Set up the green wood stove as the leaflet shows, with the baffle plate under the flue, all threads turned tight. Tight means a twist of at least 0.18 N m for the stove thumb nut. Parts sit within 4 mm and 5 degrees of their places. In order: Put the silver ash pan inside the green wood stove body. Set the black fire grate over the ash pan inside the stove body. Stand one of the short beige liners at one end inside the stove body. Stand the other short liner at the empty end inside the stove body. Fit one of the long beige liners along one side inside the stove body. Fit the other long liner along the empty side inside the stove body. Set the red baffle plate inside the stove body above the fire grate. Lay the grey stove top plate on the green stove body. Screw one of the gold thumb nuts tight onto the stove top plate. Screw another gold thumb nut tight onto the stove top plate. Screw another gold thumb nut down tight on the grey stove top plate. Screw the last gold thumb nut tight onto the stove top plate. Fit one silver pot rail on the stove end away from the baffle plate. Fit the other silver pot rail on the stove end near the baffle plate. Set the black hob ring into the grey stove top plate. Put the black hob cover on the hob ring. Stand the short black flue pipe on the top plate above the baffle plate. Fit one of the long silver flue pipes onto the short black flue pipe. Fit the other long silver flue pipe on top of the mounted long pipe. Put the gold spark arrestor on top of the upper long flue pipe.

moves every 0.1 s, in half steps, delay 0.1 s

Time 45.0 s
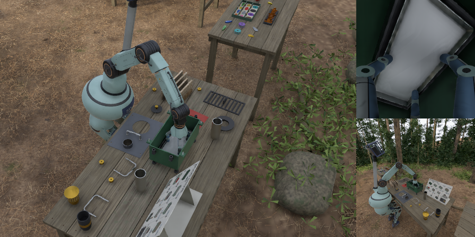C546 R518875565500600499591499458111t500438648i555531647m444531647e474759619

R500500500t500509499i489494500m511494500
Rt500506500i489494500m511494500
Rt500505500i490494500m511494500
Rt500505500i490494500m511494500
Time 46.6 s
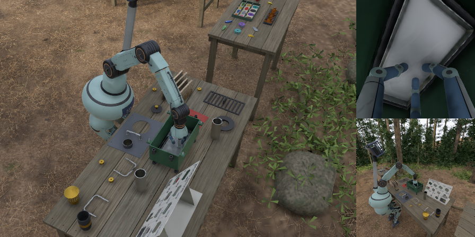C546 R518875565500600499591499458027t500476645i518510644m483510644e474759619

hold
R500498500
R500486500
R500472500
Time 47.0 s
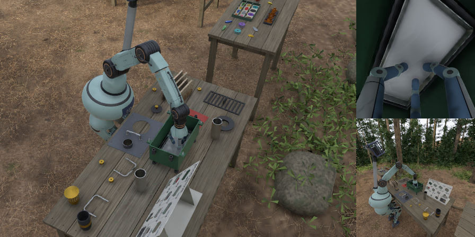C546 R518874565500600499591499458037t500473647i523513646m477513646e474759619

R500454500
R500438500
R500410502
R499388508
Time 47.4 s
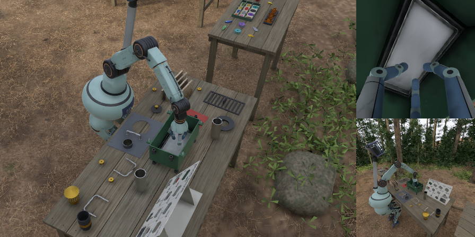C546 R518863565500600499591499458038t500473647i523513646m477513646e471755622

R498380514
R499380520
R497384528502500500500
R498382536
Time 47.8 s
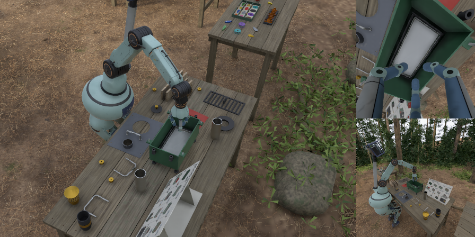C546 R517837569501600498591499458038t500473647i523513646m477513646e464746630

R496386546
R495392554
R495398562
R494402572
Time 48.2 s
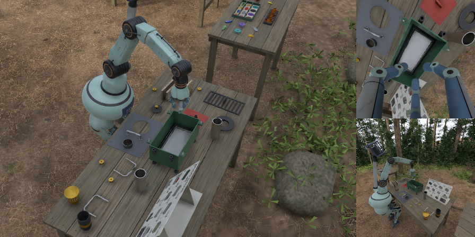C546 R516810581501600499591499458038t500473647i523513646m477513646e455736643

R496410581
R497416589
R498424593
R501430600500496500500
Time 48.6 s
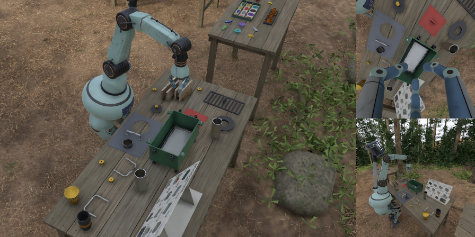C546 R515793598501600498591499458038t500473647i523513646m477513646e448732652

R506440605502478500500
R512446608502458500500
R520454605502444500500
R530460607502434502500
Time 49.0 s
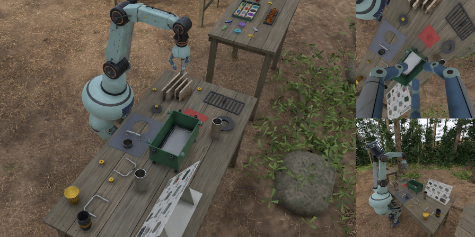C546 R517780620501600498598499478038t500473647i523513646m477513646e440729659

R539468602502430502500
R550474600502430500500
R561484594502430500500
R570492585502430500500
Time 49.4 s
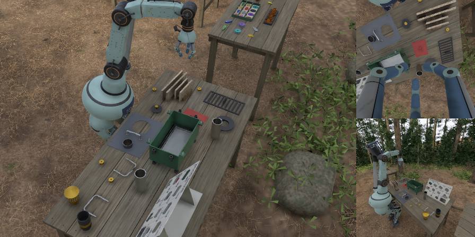C546 R525773642501600498596500528038t500473647i523513646m477513646e441729659

R586500580502430500500
R593508573502432500500
R599522564502432500500
R602534556502430500500
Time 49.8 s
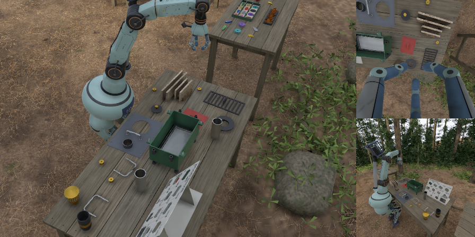C546 R543774659500600499570501572038t500473647i523513646m477513646e457734660

R605546549500432500500
R601556540500434498500
R595570535502434498500
R588580530500432500500
